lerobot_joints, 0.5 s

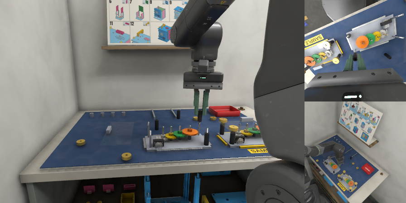R joints -31 17 99 0 64 27, 416 143 898, 0 0 -100, -8 100 0, 13. Torso joints 319. Base. Camera -165 143 1074, 94 25 -25, 26 -97 0
{"j1.pos": -31.5, "j2.pos": 16.8, "j3.pos": 99.3, "j4.pos": 0.1, "j5.pos": 63.9, "j6.pos": 26.6, "grip.pos": 11, "t1.pos": 318.9, "forward.pos": 0.0, "left.pos": 0.0, "turn_left.pos": 0.0}

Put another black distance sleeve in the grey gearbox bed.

{"j1.pos": -31.5, "j2.pos": 20.1, "j3.pos": 102.3, "j4.pos": 0.1, "j5.pos": 57.5, "j6.pos": 26.6, "grip.pos": 0, "t1.pos": 318.8, "forward.pos": 0.0, "left.pos": 0.0, "turn_left.pos": 0.0}
